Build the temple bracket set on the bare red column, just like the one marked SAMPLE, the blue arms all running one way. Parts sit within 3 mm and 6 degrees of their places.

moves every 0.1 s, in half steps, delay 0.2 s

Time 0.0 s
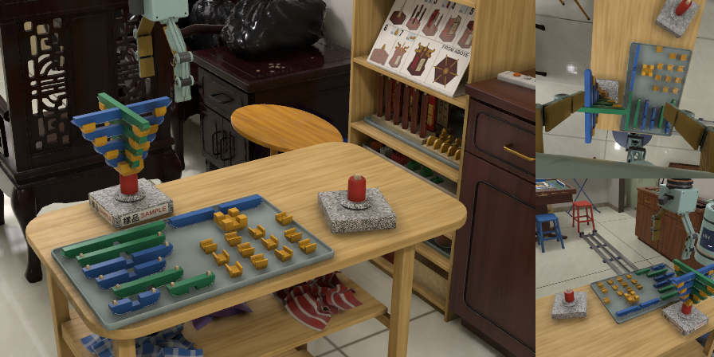C526 R444652679500600500551500414176e407463639

hold
B500498500
B500491500
B500481500
B500471500
B501463500
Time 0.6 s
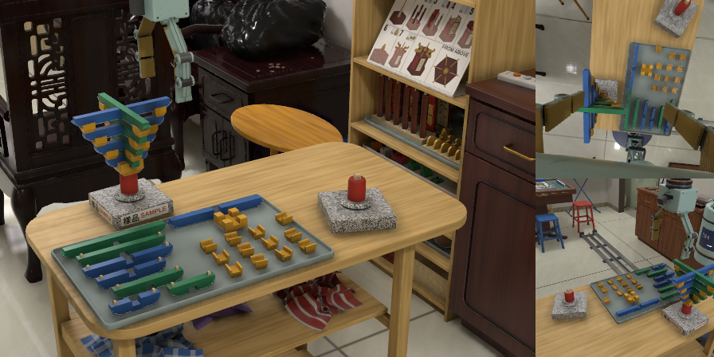C526 R445652677500600500551500414176e409463636

B501455500
B500448500
B501443501
B501438501
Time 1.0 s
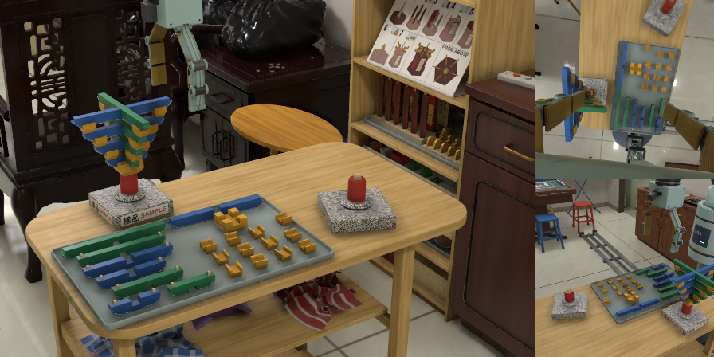C526 R455652661500600500551500414176e418463620

B501435500
B501433500
B501432500
B500433501
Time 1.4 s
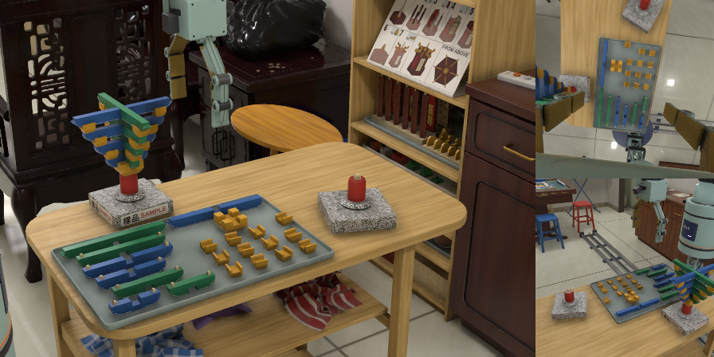C526 R469652638500600500551500414176e432463597

B500435500
B501439500
B501444500
B501450501
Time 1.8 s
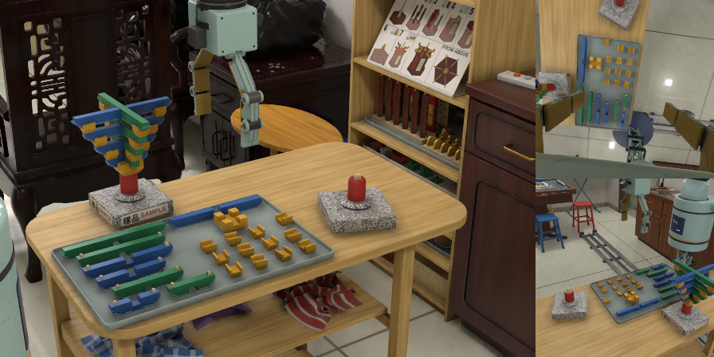C526 R483652615500600500551500414176e447463574

B501456501
B500464500
B500473500
B500483500
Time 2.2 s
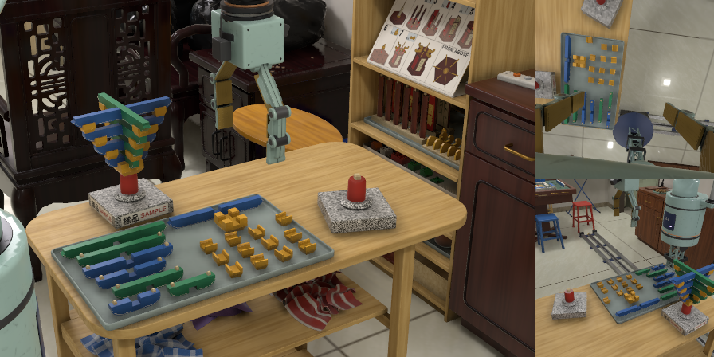C526 R492652600500600500551500414176e455463561

B500492500
hold
hold
hold
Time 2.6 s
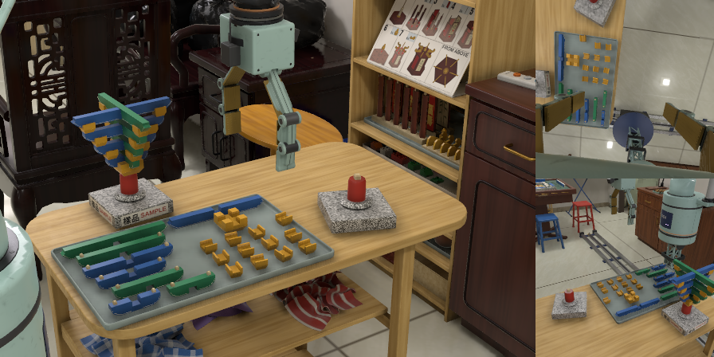C526 R495652595500600500551500414176e459463554

hold
hold
hold
R495506509
R490514519
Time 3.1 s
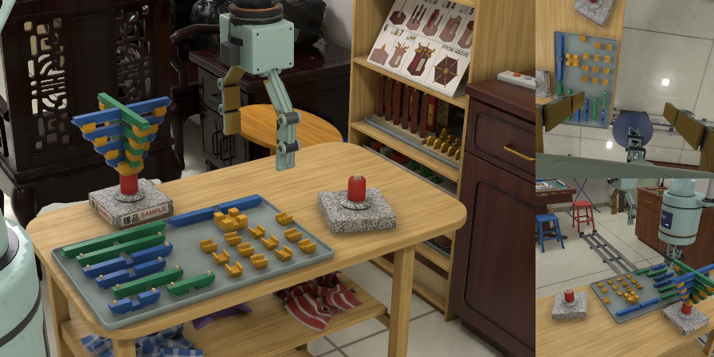C526 R495652595500600500551500414176e459463554

R480526536
R471536549
R460546564
R457552571
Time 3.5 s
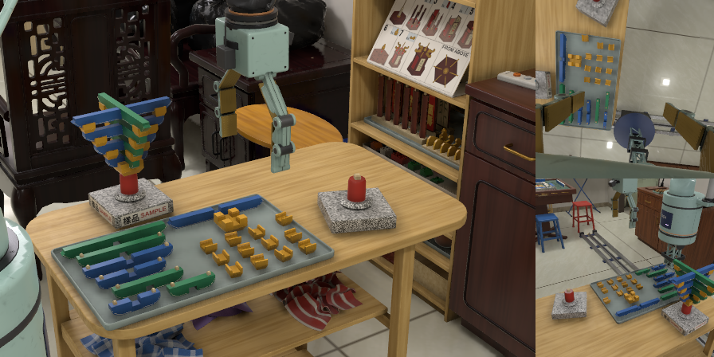C526 R491657602500600500551500414176e458467561

R453554575
R455554575
R457550571
R462546564
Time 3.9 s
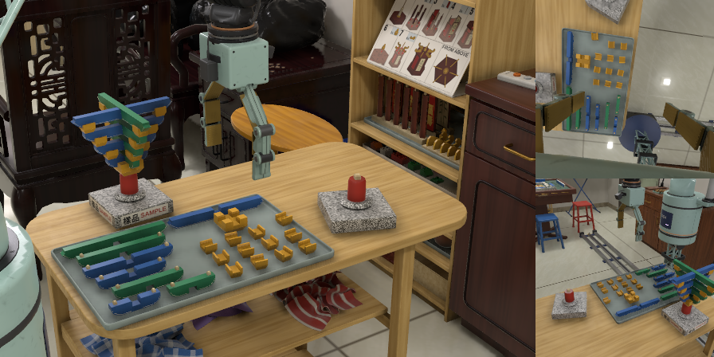C526 R482668617500600498551498414176e455476577

R469538551
R476528541
R485518526
R490510517
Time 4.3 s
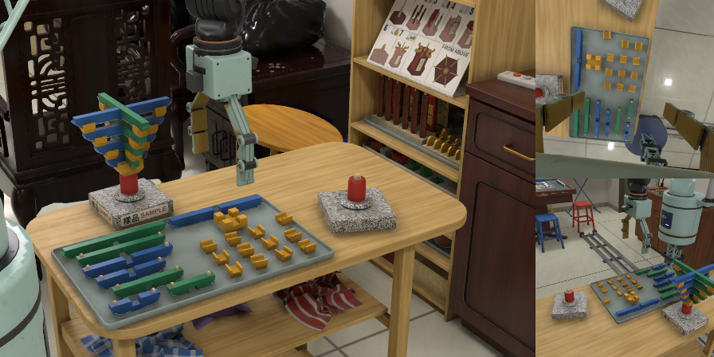C526 R476676629500600498551498414176e452484587

R495506507
hold
hold
hold
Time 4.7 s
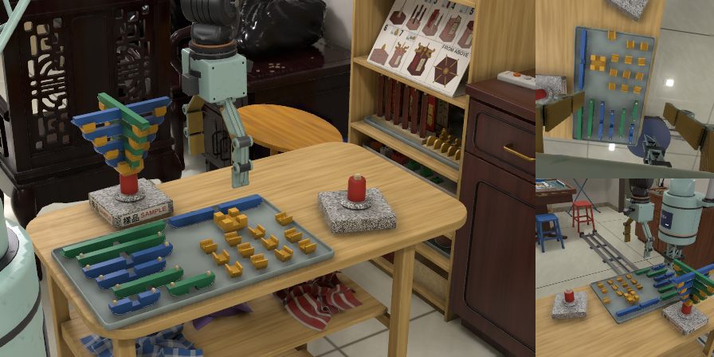C526 R474678631500600499551499414176e452485589

hold
hold
hold
R501508508500500500460
R502518520500500500460
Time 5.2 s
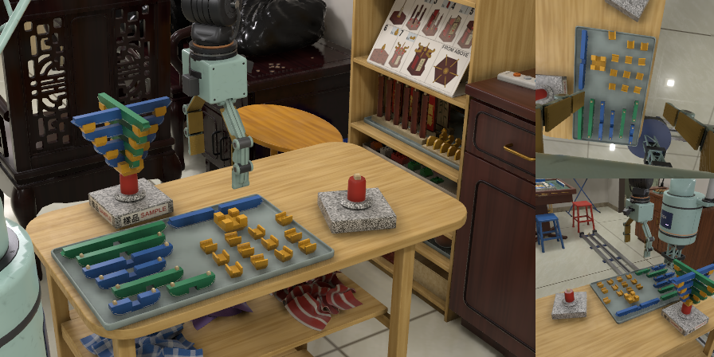C526 R474678631500600500551500414176e452485589

R504534538500500500460
R504548554500500500460
R505562570500500500460
R506570578502500500460
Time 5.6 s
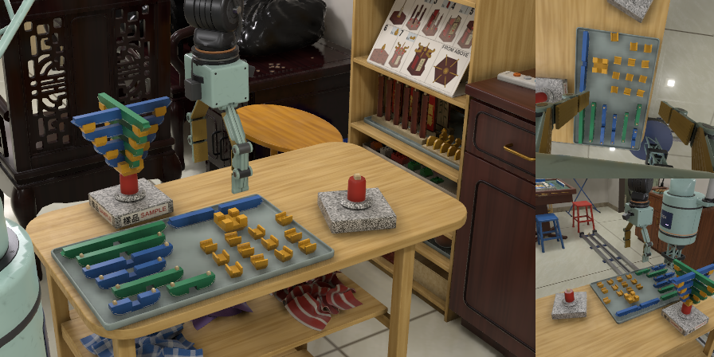C526 R475684638500600499551500414146e453492595

R506572580504500500460
R506570578504500498460
R506566574504498498465
R505560568
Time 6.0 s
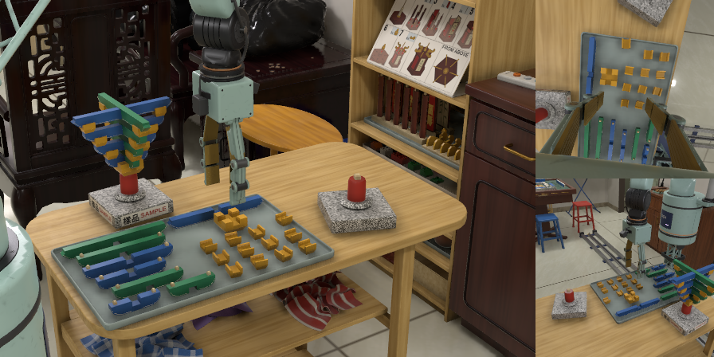C526 R477699654499600498551499414088e455509608

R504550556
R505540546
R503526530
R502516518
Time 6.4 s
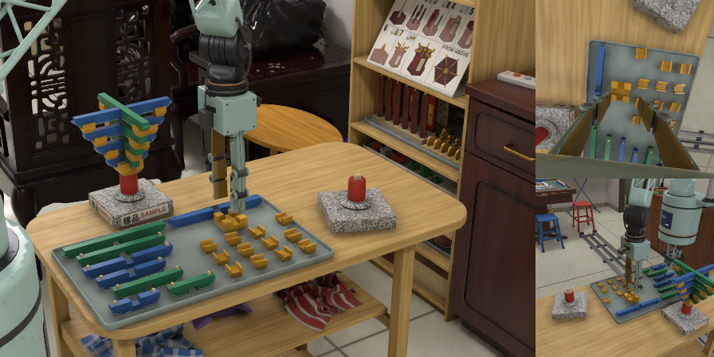C526 R478710666499600498552498415068e455522616

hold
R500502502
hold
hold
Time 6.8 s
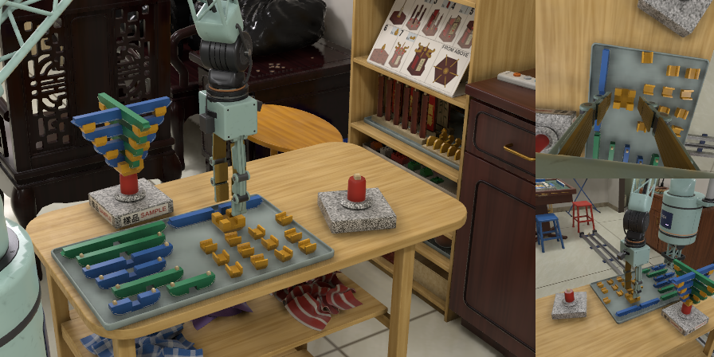C526 R478712669500600499552499415068e455524617

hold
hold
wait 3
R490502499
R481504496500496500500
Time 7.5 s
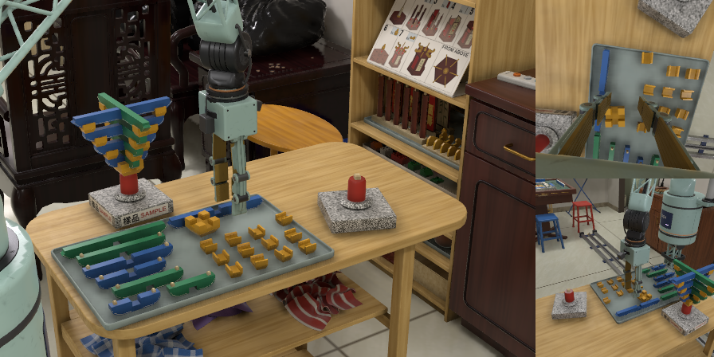C526 R478712669500600500552500415068e455524617

R481504496500482500500
R486502497500468500500
R490500497500460500500
R492500497500460500500
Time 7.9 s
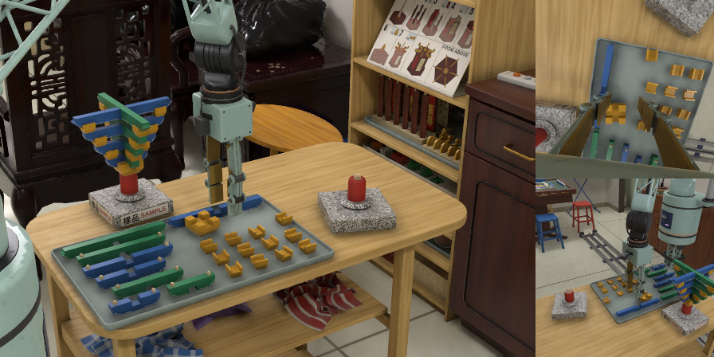C526 R475713668500600500559500419068e453524617

R494502497500460500500
R492502499500460500500
R492502499500460500500
R494502499500462500500
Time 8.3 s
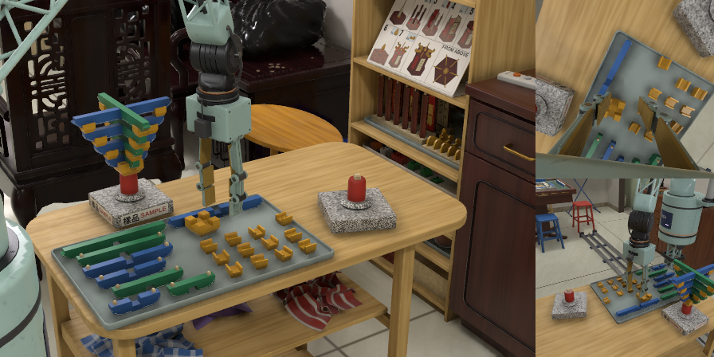C526 R473713667500600500582500443068e452523617

R494502497498462500500
R492502497498462500500
R492500499500462500500
R494502499500462502500
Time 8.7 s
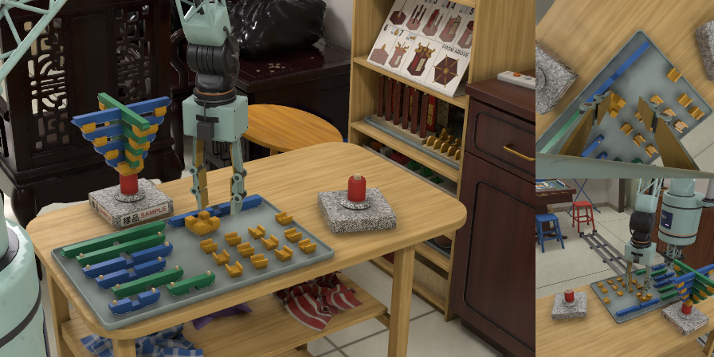C526 R471713667500600500595500469068e451523618

R494500499500460502500
R494502497500460500500
R492502497500462500500
R492502499500462500500
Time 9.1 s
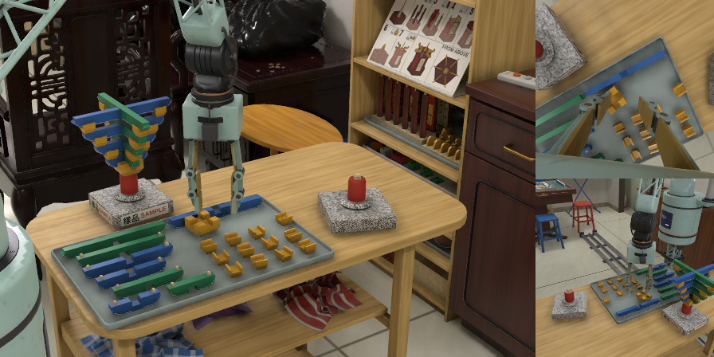C526 R470714667500600500600500494068e451523618

R492502499500462500500
R492500497500462500500
R492500497500462500500
R494502499500462500500
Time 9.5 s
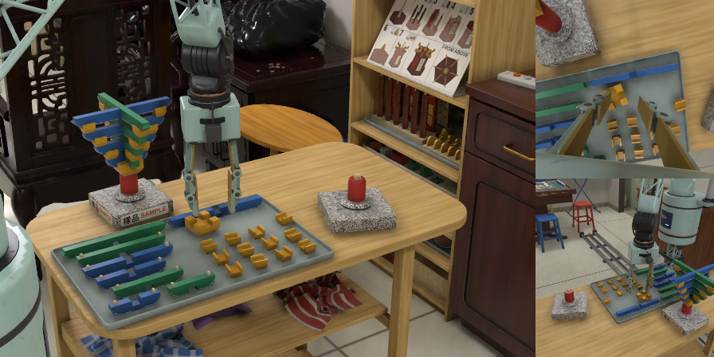C526 R468714666500600500596500526068e449523618

R492502499500460500500
R492502499500460500500
R488502497500464500500
R483502496500470500500
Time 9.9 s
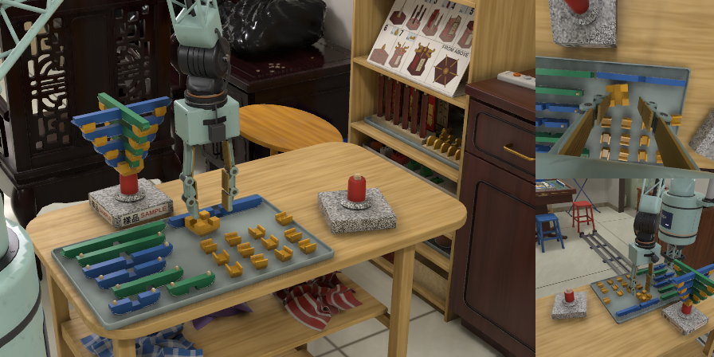C526 R467714666500600500587500550068e449523619

R481504494500482500500
R481504496
R490504497
R496500498
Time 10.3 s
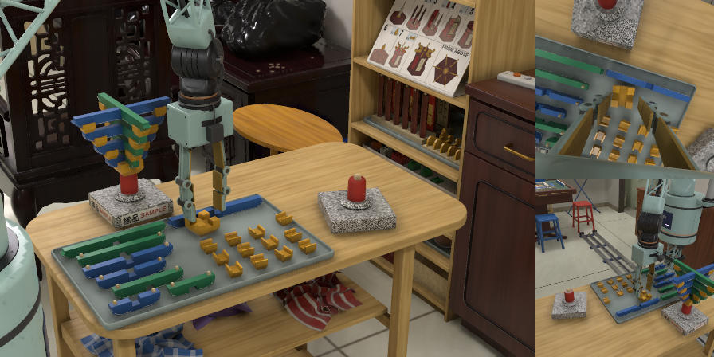C526 R463715665500600500576500565068e446523619

hold
hold
hold
hold
hold
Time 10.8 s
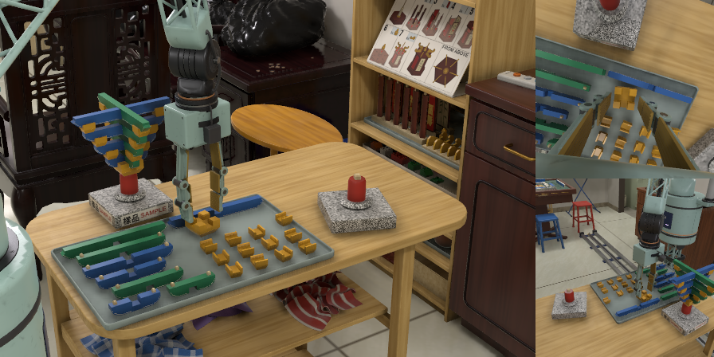C526 R462715665500600500576500565068e446523619

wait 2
R500508500
R498516502
R498526502
R498528500
R500524500500498500500
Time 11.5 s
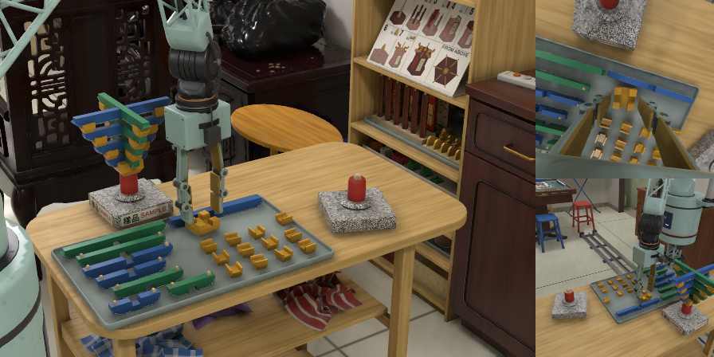C526 R462717665500600500576500565068e446525621

R500514500
R500506500
hold
hold
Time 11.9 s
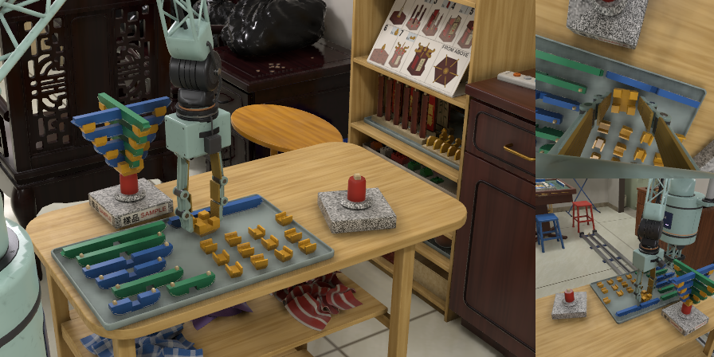C526 R462721665500600500576500565068e446528622

R500500500500500500460
R500500500500500500460
R500500500500500500460
R500500500500500500460
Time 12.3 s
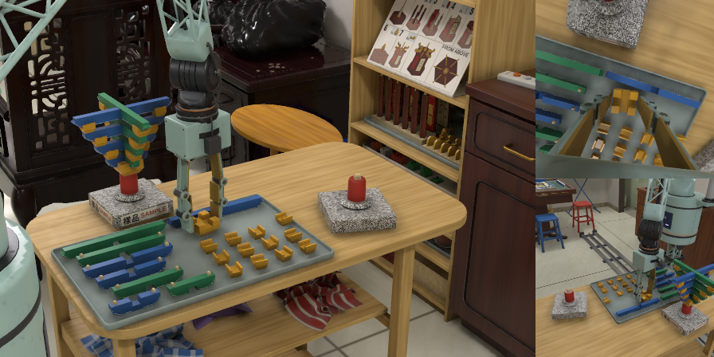C526 R462722665500600500576500565055e446528622

R500500500500500500490
R500500500500500500490
R500500500500500500490
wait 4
R500488500
R502472500
R512446501500502500500
R527428505500504500500
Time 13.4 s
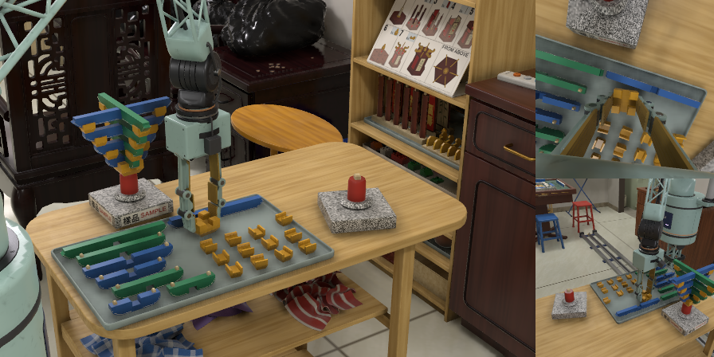C526 R462720665500600500576500565055e446526621

R549422511498510502500
R572428519498514502500
R589438523498518502500
R595442524500520500500
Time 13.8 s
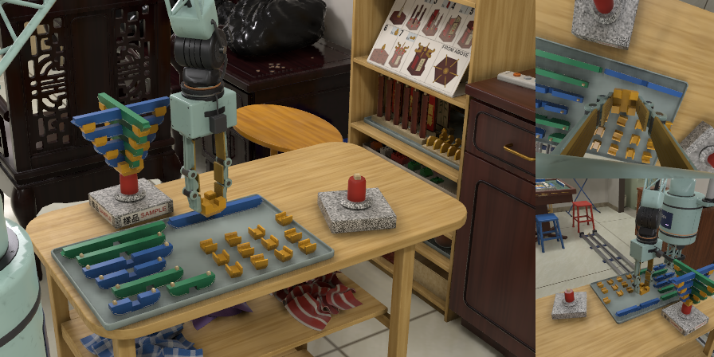C526 R470706666500600500579500562055e450516614

R597450524500520498500
R599456524500518498500
R601458524500518498500
R601458522502518498500
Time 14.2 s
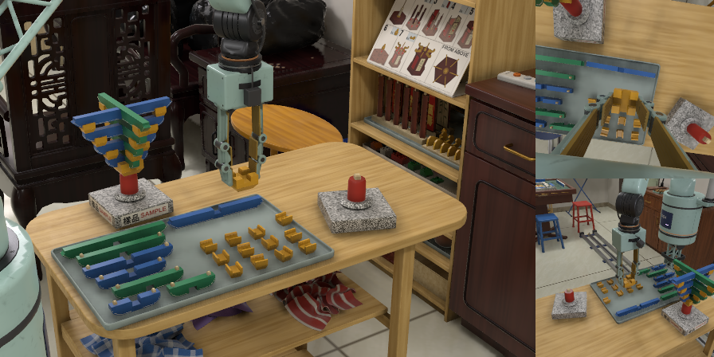C526 R489694671499600500587501550055e460514608

R601458524502520496500
R599458524502520496500
R599458526500518496500
R601458524502518498500
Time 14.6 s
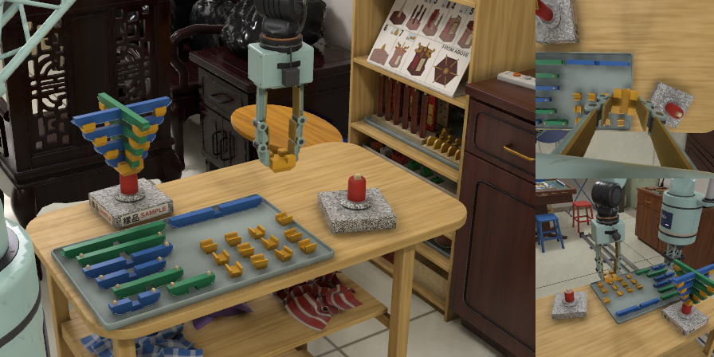C526 R511685676499600500593501537055e470517604

R601460524502518498500
R599464524502518498500
R591470525502516496500
R582480520502512496500
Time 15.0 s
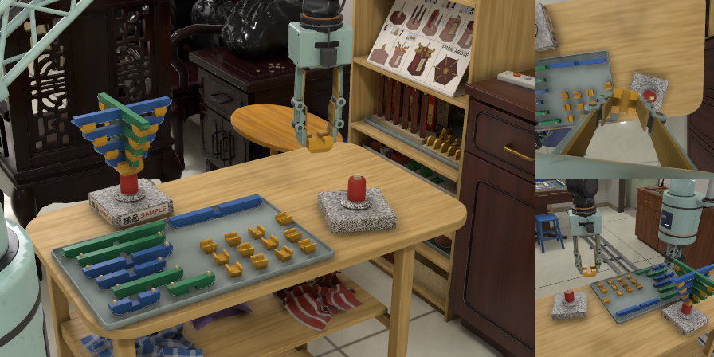C526 R532676680498600499597502525055e480523602

R564496516
R546510513502502498500
R523520508
R508520503
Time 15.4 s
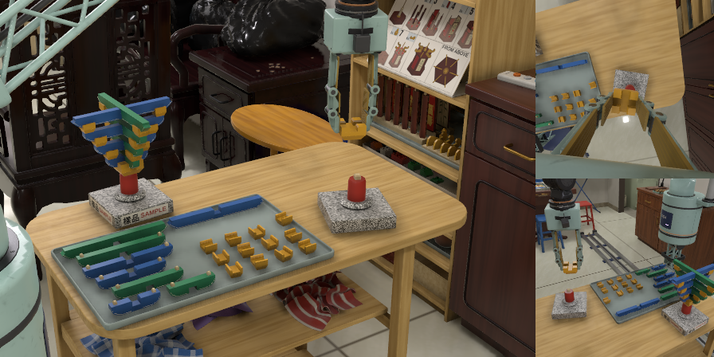C526 R546672684499600499598502518055e485530602

R498514500
R498504500
hold
hold
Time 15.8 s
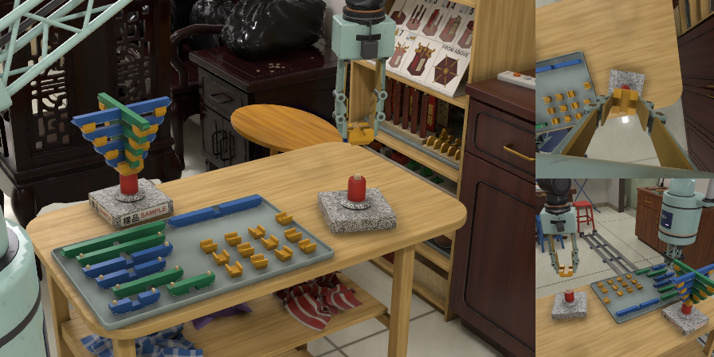C526 R549676685499600500598501518055e487534603

hold
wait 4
R502508500
R504518498
R504530498
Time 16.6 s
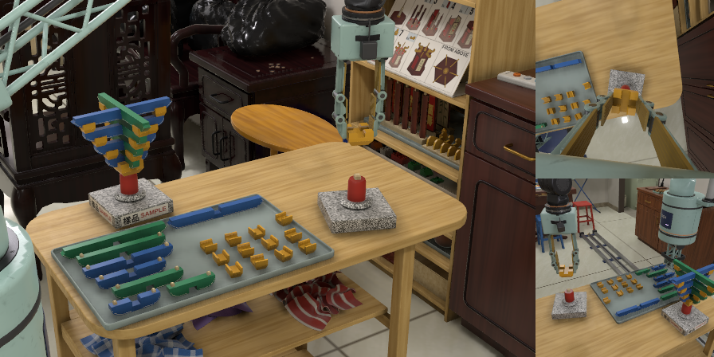C526 R549676685500600500598500518055e487534603

R502534498
R502538500502502498500
R500540500
R500538500
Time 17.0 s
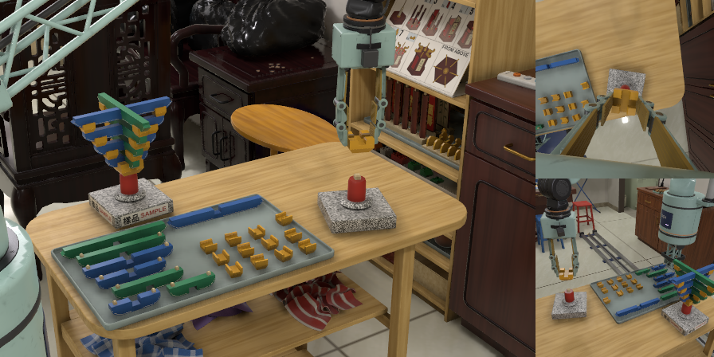C526 R550681684499600500598501518055e488538603

R500536500
R500536502
R500536500
R500532500500500500500
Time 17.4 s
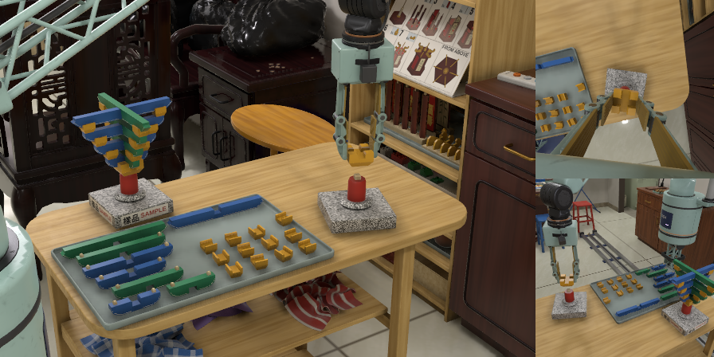C526 R550690684500600500599500517055e489543605

R500526500
R500520500
R500516500
R500508500
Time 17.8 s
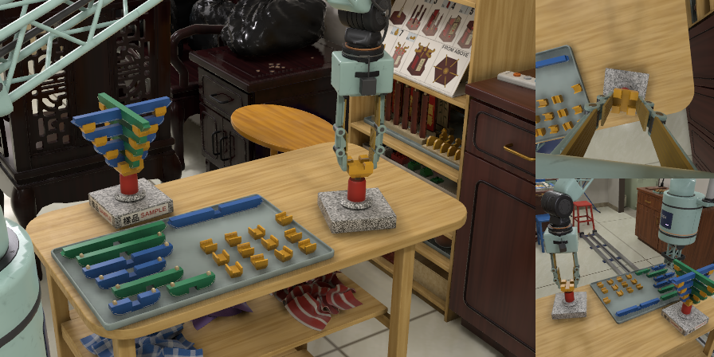C526 R550696684500600500599500517055e490547606

hold
R500500500
hold
R500500500500500500510
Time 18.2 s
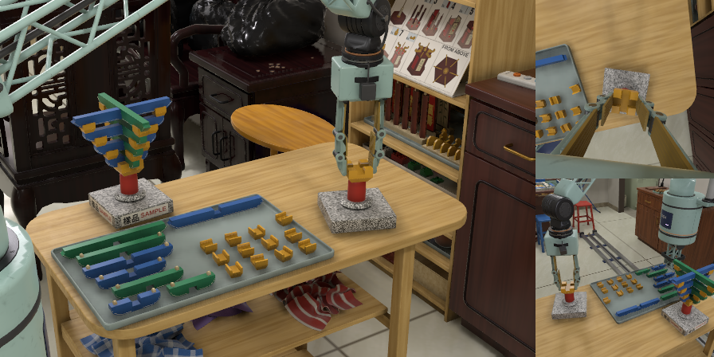C526 R550698684500600500599500517055e490548606

R500500500500500500509
hold
hold
R500498500
R500488500
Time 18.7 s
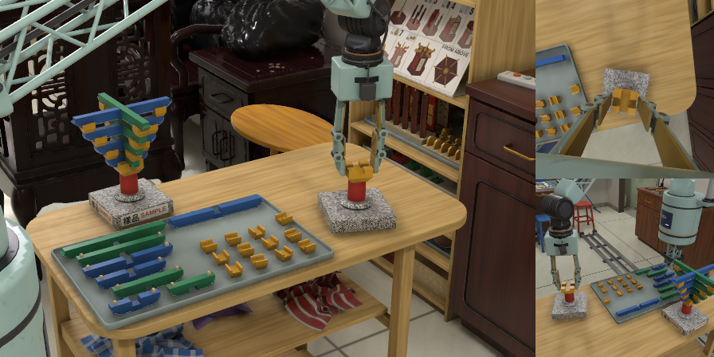C526 R550698684500600500599500517064e490548606

R500474498
R493452495
R485436488500502500500
R465434469500510500500
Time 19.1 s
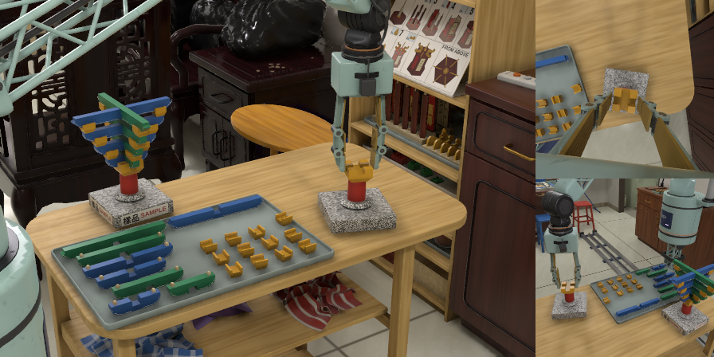C526 R550694684500600500599500517064e490546606

R443448450498518502464
R425468435498526502500
R418482430498532502500
R416494426496536502500
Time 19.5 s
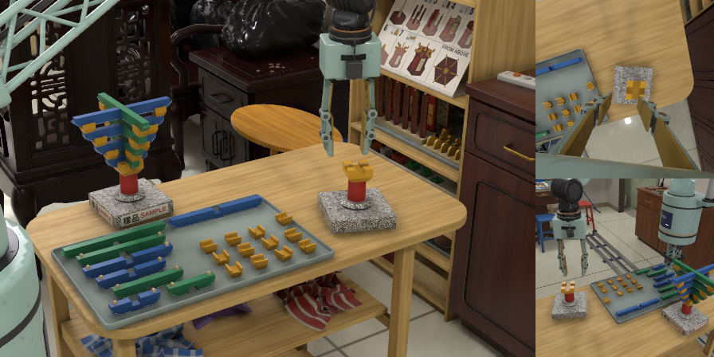C526 R539682675501600502600499505064e483524600

R416500428494536505500
R416504428494536505500
R416508428496536504500
R418512428496538504500
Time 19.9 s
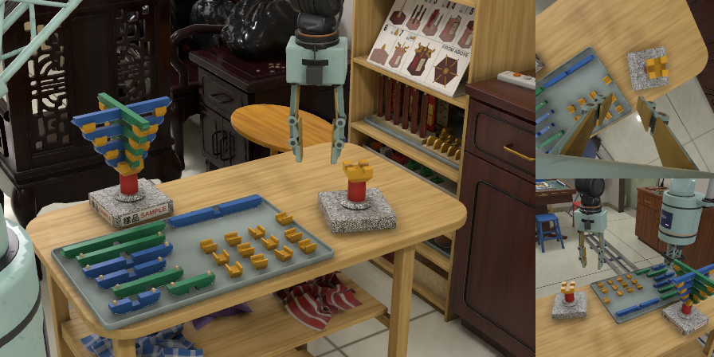C526 R523682662502600502598499482056e477511596

R418516428496538504500
R418518428496536504500
R416522428496536504500
R418524430496536504500
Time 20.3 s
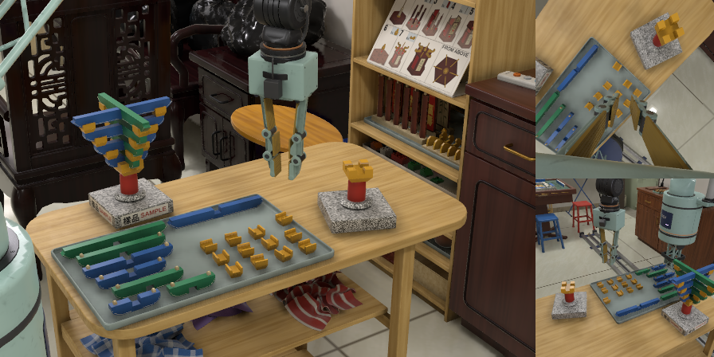C526 R503685645501600502588500453028e468499592

R418526430496538502500
R418526430496538502500
R418528430496536504500
R420528430496532504500
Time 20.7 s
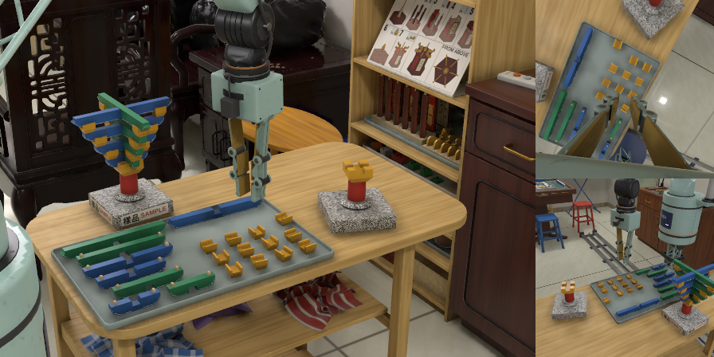C526 R488689632502600502574500433028e464496592

R420528430496526502500
R420528430496516502500
R420530430
R420530430498498502500
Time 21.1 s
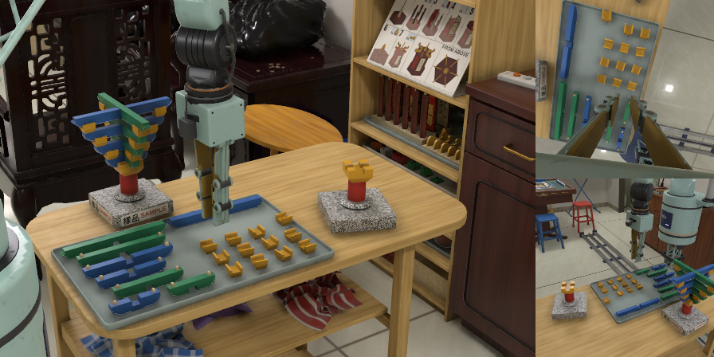C526 R469696616501600501557500418028e457495596

R420530430498496502500
R422532430496500502500
R421534432496506502500
R425536437498512502500
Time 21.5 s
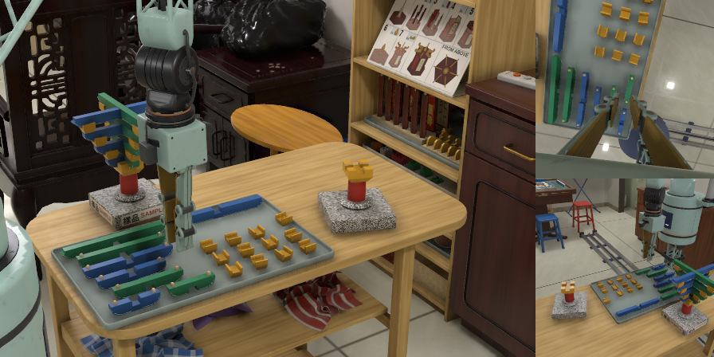C526 R452702602501600501558500418028e452499602

R432538443498514502500
R449540457
R465540469498504502500
R484532486
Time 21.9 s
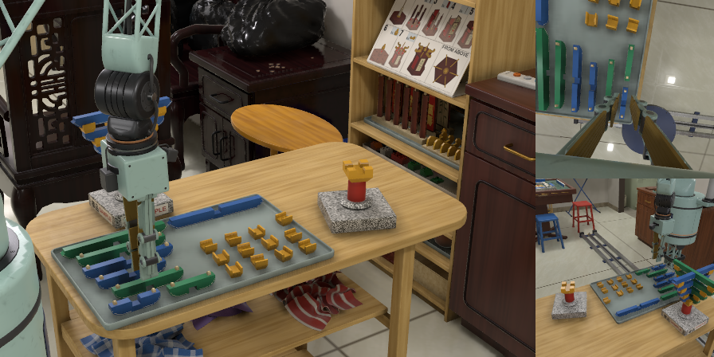C526 R438710590501600501551500414028e446510612

R496522496
R500510500
R500504500
hold
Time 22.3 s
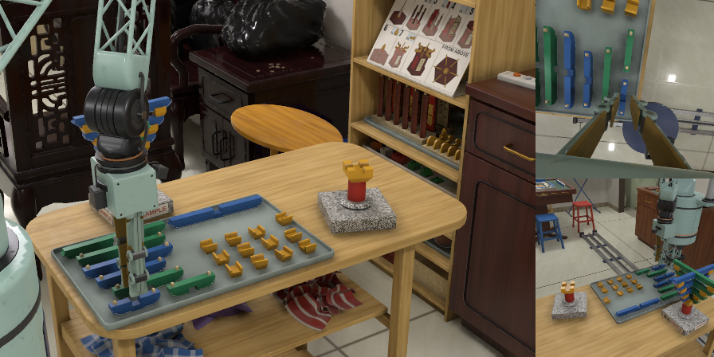C526 R436715588501600500550500414028e446516616

hold
hold
hold
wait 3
R498506504500498500500
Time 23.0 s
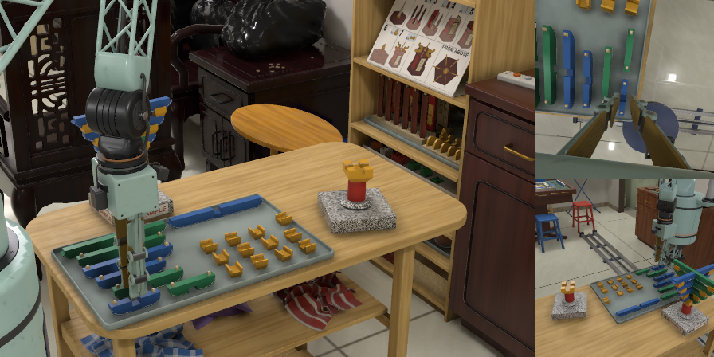C526 R436715588500600500550500414028e446516616

R497514506500496500500
R496526504
R498532502500498500500
R500528500
R500516502
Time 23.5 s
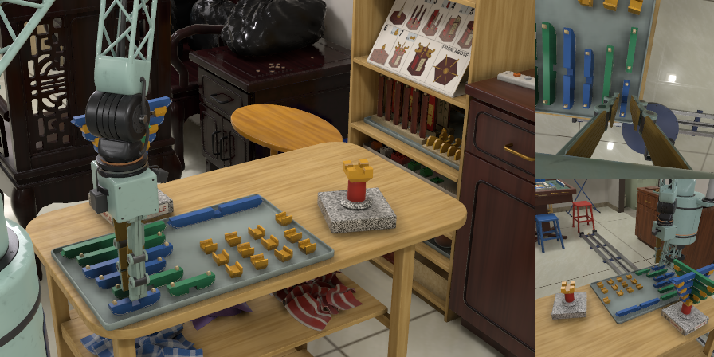C526 R435719589500600500552500415028e446521619

R500506500
hold
hold
R500500500500500500472
